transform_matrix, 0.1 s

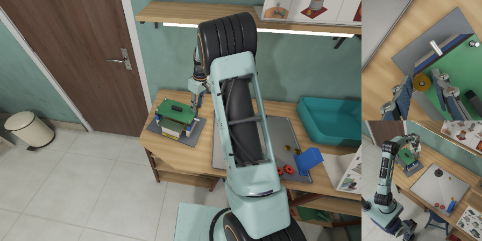R 587 143 153, -1 0 -100, -79 61 1, 35. Base. Camera -4 146 737, 63 9 -77, 14 -99 0
matrix: -0.615 -0.789 -0.012 0.587 -0.789 0.615 0.003 0.143 0.005 0.011 -1.000 0.153; gripper: 0.035
base: 0.000 0.000 0.000

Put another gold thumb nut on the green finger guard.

matrix: -0.614 -0.790 -0.012 0.587 -0.790 0.614 0.003 0.143 0.005 0.011 -1.000 0.159
